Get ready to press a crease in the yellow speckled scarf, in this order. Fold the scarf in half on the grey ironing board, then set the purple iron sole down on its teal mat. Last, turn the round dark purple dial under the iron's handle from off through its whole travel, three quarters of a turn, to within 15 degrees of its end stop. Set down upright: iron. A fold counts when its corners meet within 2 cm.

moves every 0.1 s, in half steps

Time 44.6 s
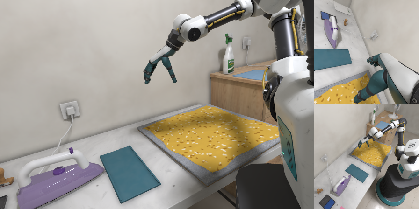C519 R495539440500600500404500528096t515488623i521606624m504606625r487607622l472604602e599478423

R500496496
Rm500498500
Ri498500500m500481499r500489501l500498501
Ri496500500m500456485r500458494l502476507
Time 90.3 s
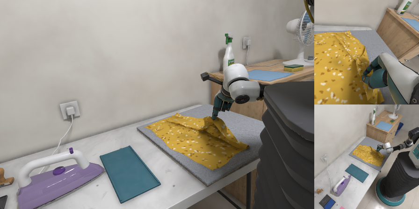C519 R549583438471596501526506596000t515540624i517553625m507545563r490543556l478542551e634546393

R424546455472474515500t504528487i505474486
R433554449470474515500t504529486i505473485
R441558444470474515500
R454558437471472513500
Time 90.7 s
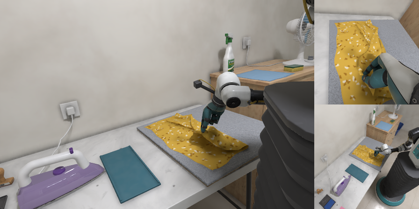C519 R534594427463590475505529596000t515541624i517553625m507545563r490543556l478542551e627551388

R468556433473470511500
R489552429475470510500
R505548424477470510500
R521540428481472508500
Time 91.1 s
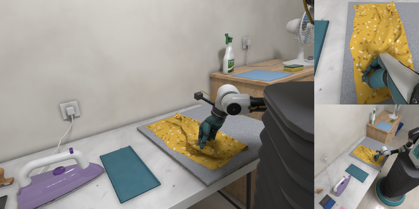C519 R530603415464582455486542589000t515541624i517553625m507545563r490543556l478542551e628551383

R528532434485474507500t504526488i505475487
R529522447487478505500t503523490i504478489
R524516458489484505500t502515495i502485494m500500499r500501499
R514508475494490503500t502512495i502487495
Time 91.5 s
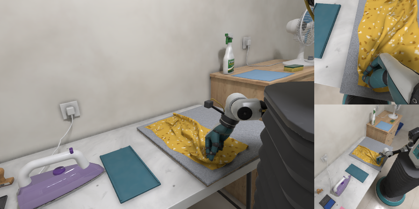C519 R536608402469576442470550581000t514541624i516553625m507545563r490543556l478542551e634549380

Rt503513495
hold
Rm500500501
hold
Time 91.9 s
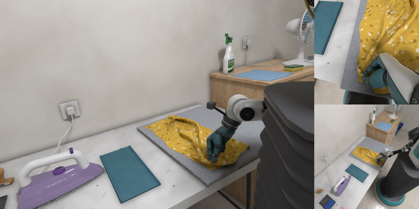C519 R537609400470574440467551579000t514541624i516553625m507545563r490544555l478542551e635548380

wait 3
R500496496
R503492494t502510497i502490496m500500502r500499502l500499501
R503492492t501500499i500499499m499499505r500499503l501499503
R501492492t501494500i499505500m499500506r500497508l501498507
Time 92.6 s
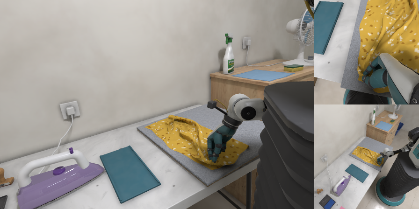C519 R538608400470574440467551579000t514540624i516554625m507545565r490543557l478541552e636548379

R501494492t501487500i498512500m500499508r500498508l501499505
R501492494t501491501i499509500
R503492494t500490500i499510500m500499504l500500502
R500492496r500500502
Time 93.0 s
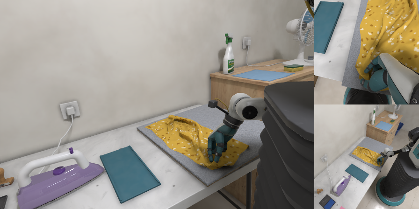C519 R538607399470574440467551579010t515529624i515565625m507544573r490541565l479540557e637548379

R500494496t500496500l500500502
hold
hold
hold
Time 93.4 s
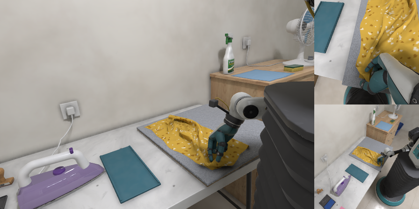C519 R539607398470574440467551579016t515525624i515568625m506543574r490541566l478540559e637548378

R493502485500496500500t500504500i500496500
R489506471500494502500t501508499i501493499r500500499
R488504461498490504500t500504500i500497500
R488500459496486504500t501508498i501492498m500500499
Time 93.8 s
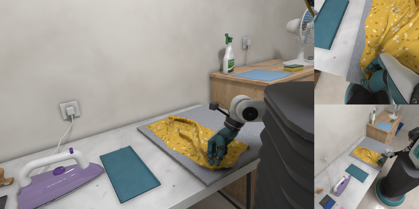C519 R538608394471573438464551578008t515531624i516563625m506543574r490541566l478540559e635549373

R489486465496484504500t500498500i500502500m500500501
R486474477496488504500t501506499i501494499m500500499r500500499l501500499
R486452495t499496501i499504501m500500501r500500501l501499500
R485436509t500503499i500497499m500500499r500500499
